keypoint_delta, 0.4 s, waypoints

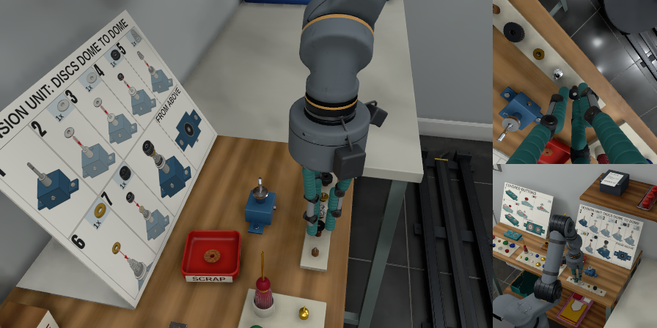R 91 488 451, 0 100 0, 97 0 -23, 18. Camera 529, -3 63 77, 100 4 0

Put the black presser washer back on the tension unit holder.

R468446520509500497491500502
